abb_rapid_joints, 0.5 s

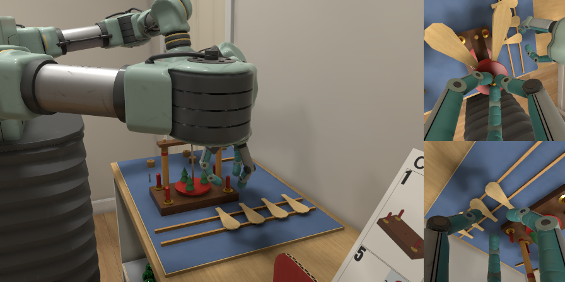R joints 88 43 -89 111 -129 102 111, 492 -183 123, 11 5 -99, -27 96 2, 43, tips 0 -29 146, 26 14 146, -26 15 146. L joints 96 19 -80 106 -116 100 -18, 457 -32 236, 8 -28 -96, 25 -92 30, 7, tips 0 9 145, 11 -5 146, -12 -6 146. Torso joints 365. Base. Camera 179 -814 447, 37 87 -32, 92 -39 0
T_ROB_R: MoveAbsJ [88.0,42.6,-88.9,110.9,-128.5,102.5,111.2], vmax, fine, tool0;
T_ROB_R: g_MoveTo 43.1;
T_ROB_R: Set_thumb [0.0,-29.4,146.0];
T_ROB_R: Set_index [25.7,14.4,146.3];
T_ROB_R: Set_middle [-26.0,14.7,146.1];
T_ROB_L: MoveAbsJ [96.3,19.0,-80.3,105.6,-116.0,99.7,-17.6], vmax, fine, tool0;
T_ROB_L: g_MoveTo 7.1;
T_ROB_L: Set_thumb [0.0,9.4,145.4];
T_ROB_L: Set_index [11.2,-5.2,146.0];
T_ROB_L: Set_middle [-11.6,-5.6,146.0];
Set_torso [364.9];
Set_base [0.0,0.0,0.0];

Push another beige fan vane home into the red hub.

T_ROB_R: MoveAbsJ [80.5,41.3,-90.4,104.9,-131.2,102.9,121.8], vmax, fine, tool0;
T_ROB_R: g_MoveTo 43.3;
T_ROB_R: Set_thumb [0.0,-29.0,146.0];
T_ROB_R: Set_index [25.7,14.5,146.3];
T_ROB_R: Set_middle [-26.3,14.7,146.2];
T_ROB_L: MoveAbsJ [96.2,19.0,-80.4,105.6,-116.0,99.6,-17.6], vmax, fine, tool0;
T_ROB_L: g_MoveTo 0.0;
T_ROB_L: Set_thumb [0.0,7.1,144.5];
T_ROB_L: Set_index [7.4,-4.0,144.8];
T_ROB_L: Set_middle [-6.4,-4.8,144.0];
Set_base [0.0,-0.2,0.0];
